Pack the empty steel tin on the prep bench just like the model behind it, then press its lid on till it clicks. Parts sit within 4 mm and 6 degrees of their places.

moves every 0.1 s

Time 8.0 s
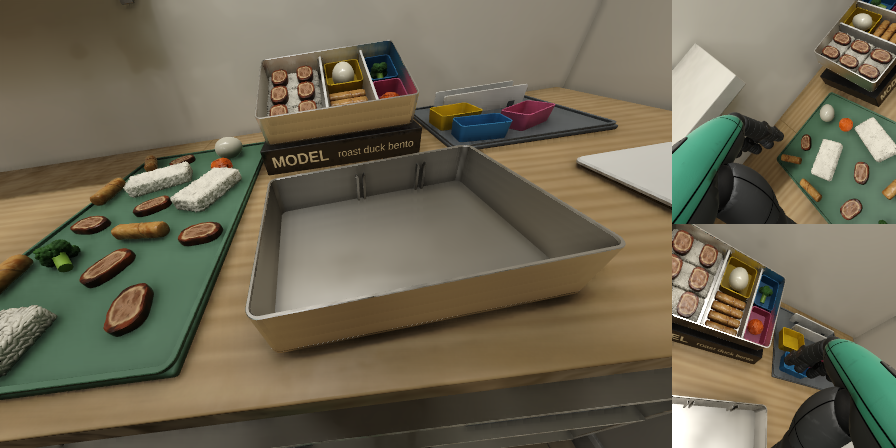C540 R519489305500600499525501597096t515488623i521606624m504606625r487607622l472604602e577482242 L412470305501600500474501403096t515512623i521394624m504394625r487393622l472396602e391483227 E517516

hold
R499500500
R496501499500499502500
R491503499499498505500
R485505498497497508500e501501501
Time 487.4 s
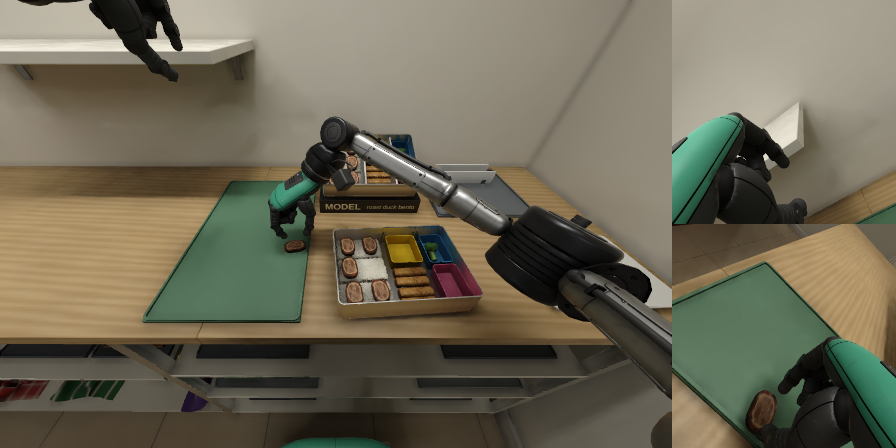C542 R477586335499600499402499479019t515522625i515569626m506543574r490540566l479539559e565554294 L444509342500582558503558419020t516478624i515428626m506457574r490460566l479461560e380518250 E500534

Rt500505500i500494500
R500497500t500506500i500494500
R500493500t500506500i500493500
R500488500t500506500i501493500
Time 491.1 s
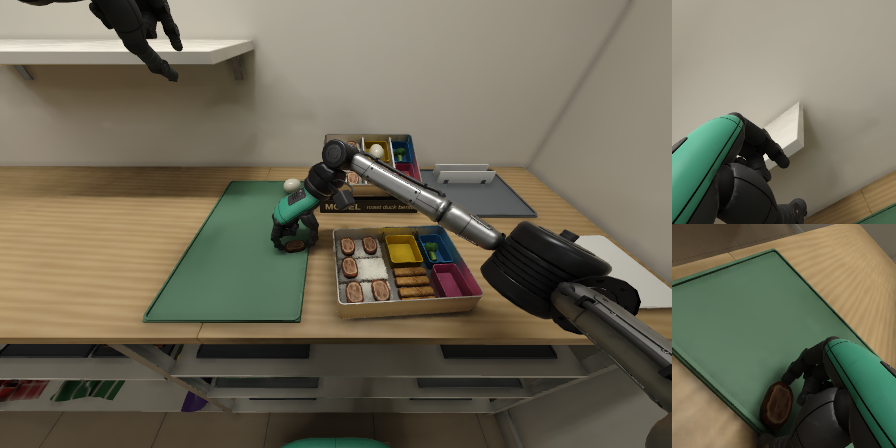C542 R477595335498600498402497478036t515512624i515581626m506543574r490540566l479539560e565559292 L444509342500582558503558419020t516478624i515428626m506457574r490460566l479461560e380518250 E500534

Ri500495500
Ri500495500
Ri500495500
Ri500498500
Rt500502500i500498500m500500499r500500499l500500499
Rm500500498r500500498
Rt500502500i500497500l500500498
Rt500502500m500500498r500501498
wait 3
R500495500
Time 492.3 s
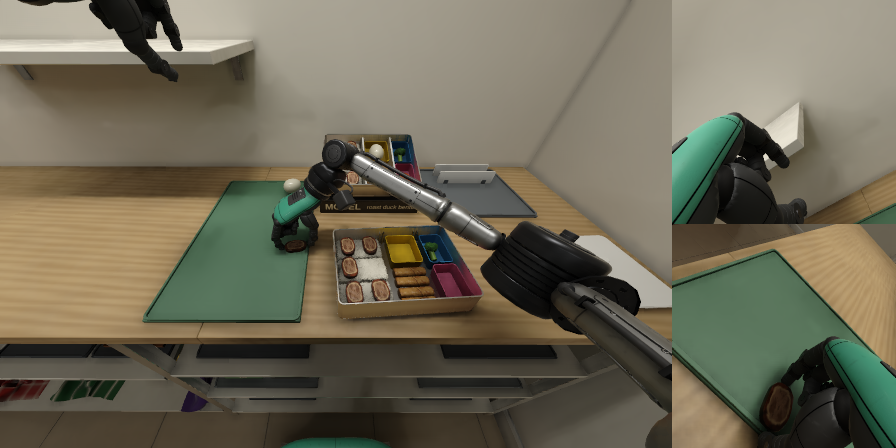C542 R477595335498600498402497478033t515514624i515580626m506543572r490541563l479539558e565559292 L444509342500582558503558419020t516478624i515428626m506457574r490460566l479461560e380518250 E500534

R500488500501500499500
R500478500t500501500e500486505
R500473500500500499500t500502500i501496499
R500476499
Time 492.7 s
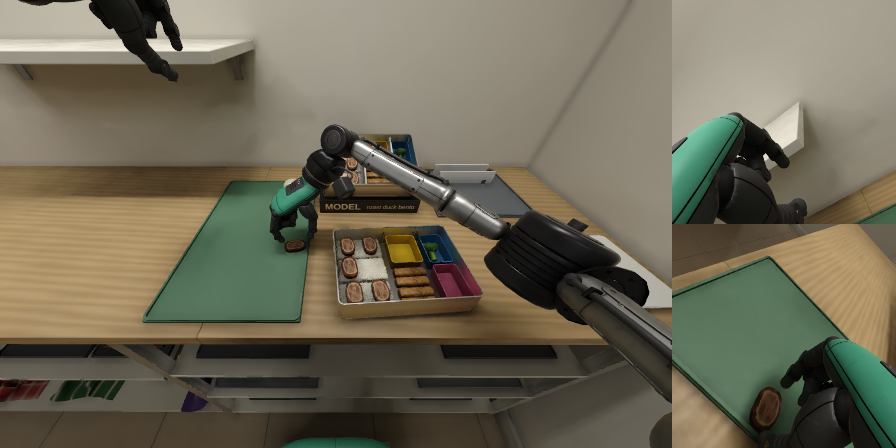C542 R477588335499600499402499478030t515515624i515576625m506543572r490541563l479539558e565555294 L444509342500582558503558419020t516478624i515428626m506457574r490460566l479461560e380518250 E500534

R499488499t499500500i500499500m500500503r500499503l500500502
Rt500505500i500496500
R500500500
Rt500505500i500496500
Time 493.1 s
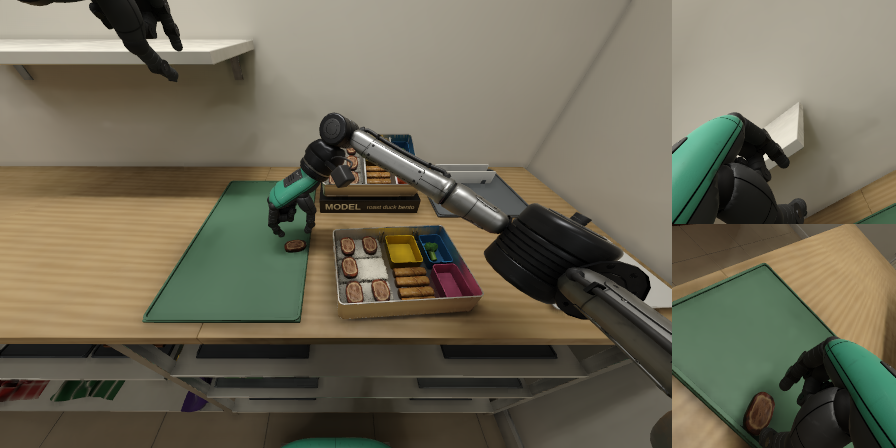C542 R477585335499600499402499478024t515519624i515572625m506543574r490540566l478539559e565553294 L444509342500582558503558419020t516478624i515428626m506457574r490460566l479461560e380518249 E500534

Rt500504500i500496500
Rt500504500
Rt500504500i500496500
R500499500t500504500i500496500
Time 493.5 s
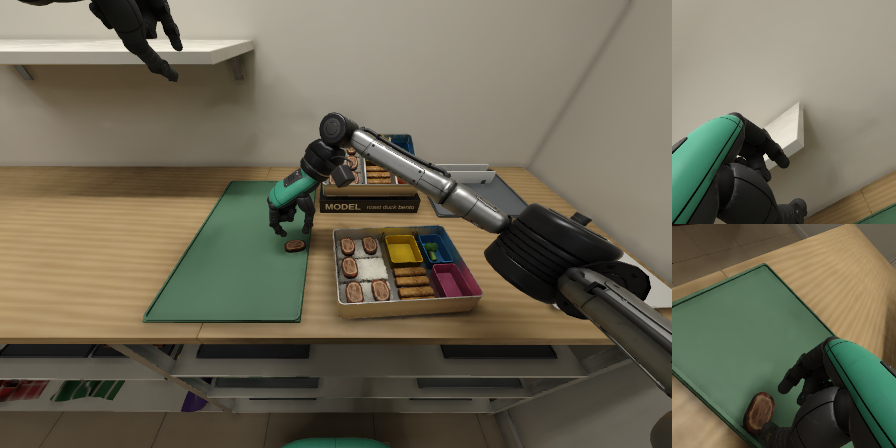C542 R477585335499600499402499478018t515523624i516569625m506543574r490540566l478539560e565553294 L444509342500582558503558419020t516478624i515428626m506457574r490460566l479461560e380518250 E500534

R500496500t499504500
R500492500t500504500i500496500
R500488499t500504500i500496500
R500487500t500497500i499505500
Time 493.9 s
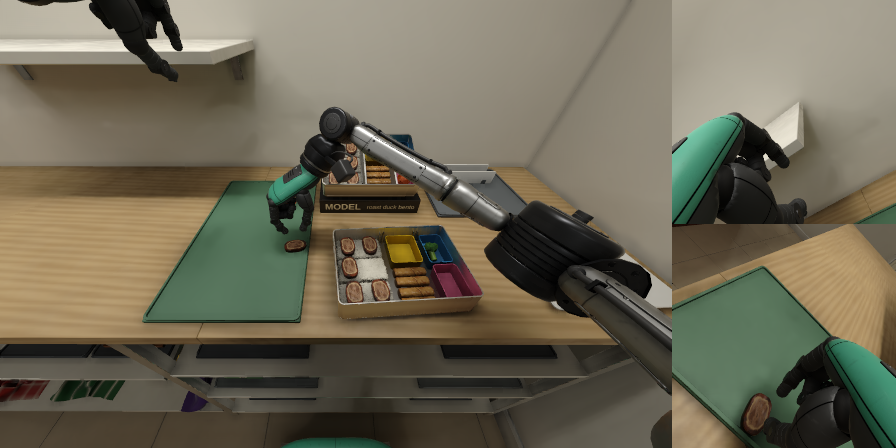C542 R477582335499600499402499478011t515528624i516564625m506543574r490540566l478539560e564552294 L444509342500582558503558419020t516478624i515428626m506457574r490460566l479461560e380518250 E500534

R498491500t500490500i499512500
R496496501t500484500i500517500
Rt500484500i500516500
hold
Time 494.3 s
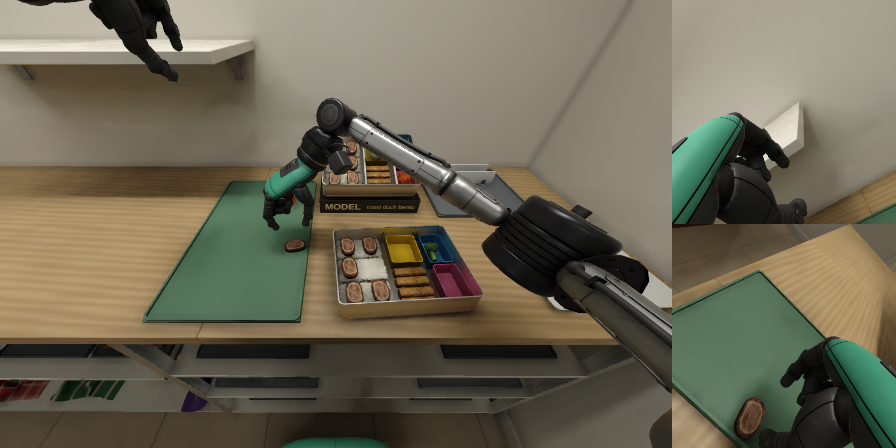C542 R476580335499600499402499478033t515514625i515580625m506543574r490540566l478539560e563551295 L444509342500582558503558419020t516478624i515428626m506457574r490460566l479461560e380518250 E500534

hold
hold
R503506500500501501500
R504513500500502501500
